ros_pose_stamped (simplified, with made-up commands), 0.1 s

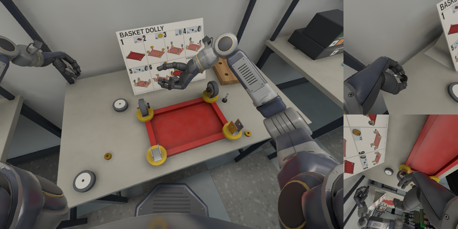R 517 41 226, -1 100 0, -11 0 -99, 40, tips 15 19 124, 24 74 126, 6 74 125, -10 40 66, -21 39 60. L 618 443 149, 2 -33 -94, -100 -2 -1, 18, tips 16 -30 124, 24 -64 125, 6 -62 125, -10 -42 56, -22 -42 51. Base. Head 0 57. Camera 104 1 599, 54 0 -84, 0 -100 0
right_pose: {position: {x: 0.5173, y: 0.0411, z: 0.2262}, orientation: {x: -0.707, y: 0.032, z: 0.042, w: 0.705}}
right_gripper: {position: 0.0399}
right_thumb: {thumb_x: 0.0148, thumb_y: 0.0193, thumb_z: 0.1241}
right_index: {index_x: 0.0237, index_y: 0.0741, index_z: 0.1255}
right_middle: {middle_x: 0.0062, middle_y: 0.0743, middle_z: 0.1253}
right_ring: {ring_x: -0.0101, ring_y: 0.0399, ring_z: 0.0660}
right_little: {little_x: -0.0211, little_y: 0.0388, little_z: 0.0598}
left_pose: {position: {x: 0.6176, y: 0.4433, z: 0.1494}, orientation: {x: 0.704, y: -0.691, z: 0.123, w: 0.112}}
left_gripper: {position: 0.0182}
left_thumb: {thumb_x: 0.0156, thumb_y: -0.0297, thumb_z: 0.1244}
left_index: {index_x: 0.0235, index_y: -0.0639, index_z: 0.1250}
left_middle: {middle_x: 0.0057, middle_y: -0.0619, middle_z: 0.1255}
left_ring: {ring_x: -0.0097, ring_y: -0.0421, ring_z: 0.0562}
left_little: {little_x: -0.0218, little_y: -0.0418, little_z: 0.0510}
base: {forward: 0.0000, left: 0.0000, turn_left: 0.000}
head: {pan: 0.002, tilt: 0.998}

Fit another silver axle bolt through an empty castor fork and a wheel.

right_pose: {position: {x: 0.5205, y: 0.0437, z: 0.2234}, orientation: {x: -0.706, y: 0.043, z: 0.042, w: 0.705}}
right_gripper: {position: 0.0401}
right_thumb: {thumb_x: 0.0149, thumb_y: 0.0191, thumb_z: 0.1241}
right_index: {index_x: 0.0237, index_y: 0.0747, index_z: 0.1255}
right_middle: {middle_x: 0.0062, middle_y: 0.0749, middle_z: 0.1253}
right_ring: {ring_x: -0.0102, ring_y: 0.0399, ring_z: 0.0658}
right_little: {little_x: -0.0208, little_y: 0.0387, little_z: 0.0598}
left_pose: {position: {x: 0.6106, y: 0.4162, z: 0.1937}, orientation: {x: 0.689, y: -0.682, z: 0.179, w: 0.165}}
left_gripper: {position: 0.0033}
left_thumb: {thumb_x: 0.0163, thumb_y: -0.0469, thumb_z: 0.1197}
left_index: {index_x: 0.0224, index_y: -0.0560, index_z: 0.1227}
left_middle: {middle_x: 0.0055, middle_y: -0.0532, middle_z: 0.1221}
left_ring: {ring_x: -0.0098, ring_y: -0.0423, ring_z: 0.0560}
left_little: {little_x: -0.0215, little_y: -0.0418, little_z: 0.0509}
base: {forward: 0.0001, left: -0.0002, turn_left: 0.000}
